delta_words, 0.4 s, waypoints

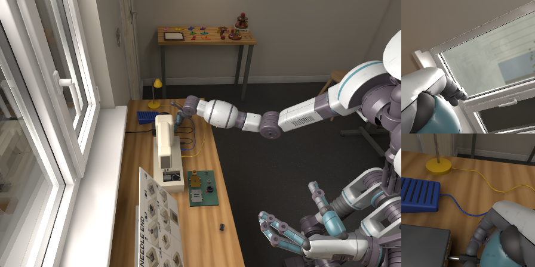R -103 1114 1349, -39 89 -23, 7 28 96, 1, tips 23 41 133, 27 69 135, 9 56 80. L 237 544 399, -48 -6 88, 85 -28 44, 119, tips 21 14 152, 30 -130 154, 6 -130 154. Base. Camera 1136, 3 65 76, 100 -5 0

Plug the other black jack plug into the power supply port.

R left 20 near 3 cw 3 tipright 1 close 1t505520490i504481488 L left 1t500500500 B500500500
